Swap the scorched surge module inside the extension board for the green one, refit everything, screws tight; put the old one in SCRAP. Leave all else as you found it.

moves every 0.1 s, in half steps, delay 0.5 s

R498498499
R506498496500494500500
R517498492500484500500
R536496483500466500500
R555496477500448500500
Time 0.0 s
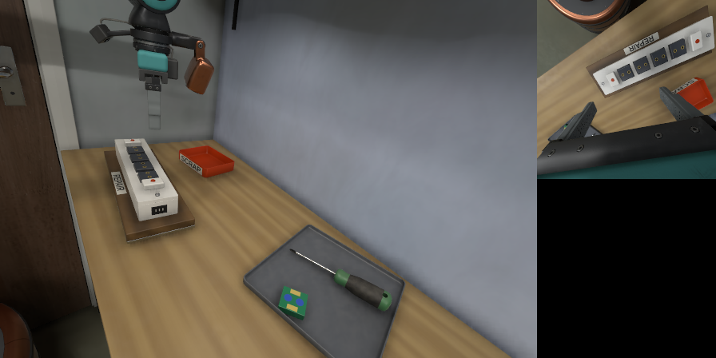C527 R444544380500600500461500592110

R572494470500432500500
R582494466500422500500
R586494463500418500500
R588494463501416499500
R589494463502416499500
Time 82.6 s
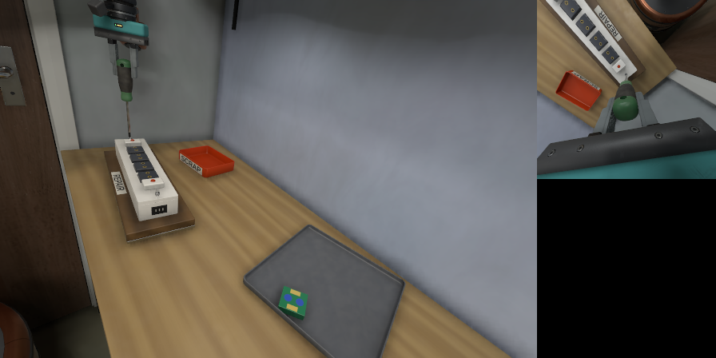C527 R406533429500600500400500495033

R498496496500646500500
R498496495500648500500
R499498496500648500500
R498498496500648500500
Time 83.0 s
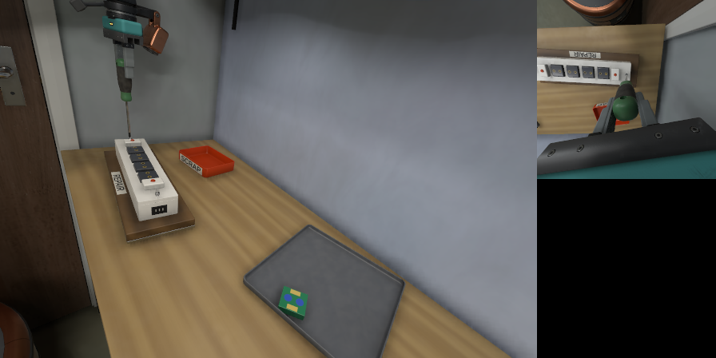C527 R406533429500600500429500571033

R497498496500646500500
R497496497500646500500
R498496497500648500500
R497498497500640500500
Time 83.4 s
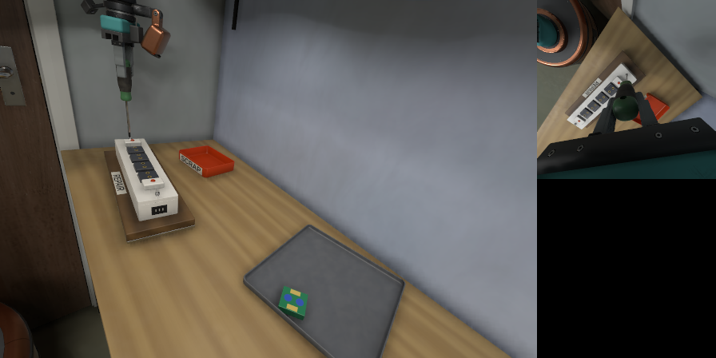C527 R406533429500600500504500600033

R497504498500602500500
R499512497500548500500
R499512498500474500500
R500508498500414500500
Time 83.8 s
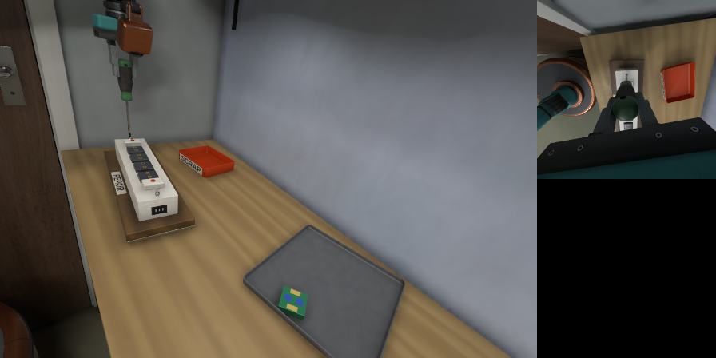C527 R406533428500600500577500564033

R500506498500374502500
R501504498499356502500
R501502498499352502500
R499502499500352500500
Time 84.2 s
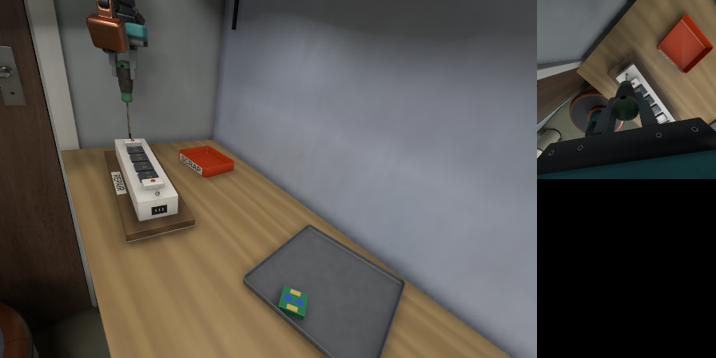C527 R406535428500600500599500517033

R499502498500352500500
R499502498500350500500
R500502498500350502500
R498502498500350502500
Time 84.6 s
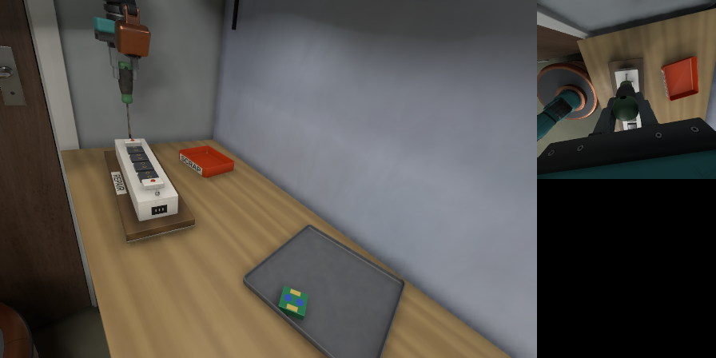C527 R406535428500600500567500574033

R498502500500352502500
R498502499499352502500
R498502499499352502500
R497502497499350501500
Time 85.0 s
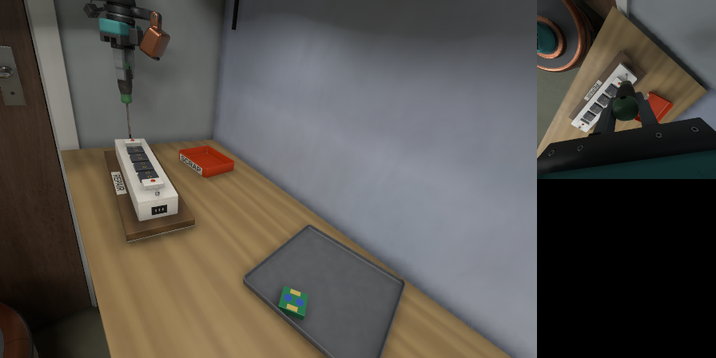C527 R406535429501600500491500600033

R496502498501350502500
R497502497501350502500
R498502496498352502500
R498502498498352502500
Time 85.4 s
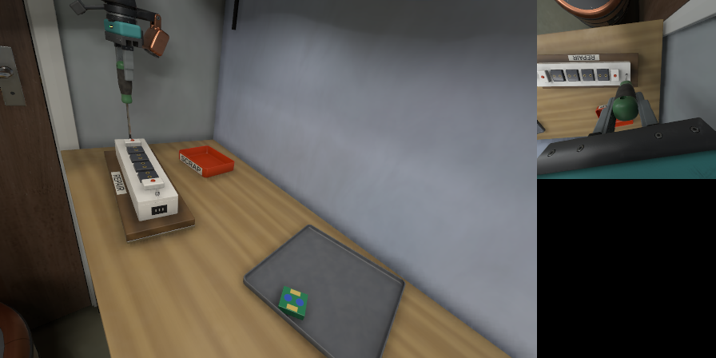C527 R406535429501600500420501560033

R497502497499352502500
R497502496499350502500
R498502496500350500500
R498502494500350500500
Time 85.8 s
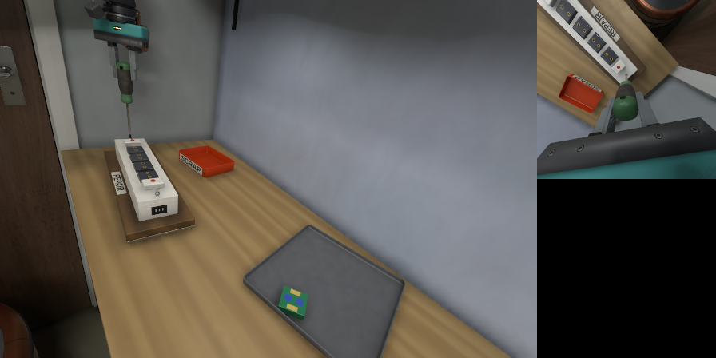C527 R406535429501600500402501481033

R498502496500352500500
R499502496500360500500
R500502496498398500500
R498502498500442502500
